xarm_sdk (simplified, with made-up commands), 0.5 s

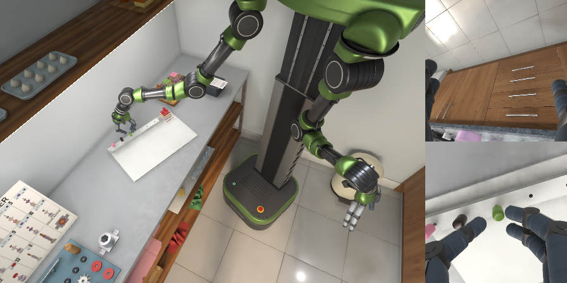R 600 -566 86, -1 0 -100, -98 18 1, 21, tips 0 -20 146, 12 18 146, -12 19 147. L 174 521 214, 21 37 -90, -97 16 -16, 126, tips 0 75 145, 12 -74 147, -12 -74 147. Base. Camera 773 397 1119, -37 -46 -81, -75 66 -3
right.set_servo_cartesian([600.4, -565.8, 86.3, 179.6, 0.0, -100.3])
right.set_gripper_position(144)
right.move_thumb(0.0, -20.0, 145.7)
right.move_index(11.5, 18.5, 146.3)
right.move_middle(-11.5, 18.7, 146.8)
left.set_servo_cartesian([174.4, 520.5, 214.3, -169.9, 23.3, -95.4])
left.set_gripper_position(850)
left.move_thumb(0.0, 75.2, 145.4)
left.move_index(11.5, -74.1, 146.5)
left.move_middle(-11.5, -74.1, 146.5)
base.move(0.0, 0.0, 0.0)

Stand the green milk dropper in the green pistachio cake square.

right.set_servo_cartesian([600.1, -565.5, 60.3, 179.7, 0.0, -100.3])
right.set_gripper_position(77)
right.move_thumb(0.0, -14.0, 145.7)
right.move_index(11.5, 14.5, 146.3)
right.move_middle(-11.5, 13.7, 146.8)
left.set_servo_cartesian([174.8, 520.5, 214.2, -170.0, 23.2, -95.5])
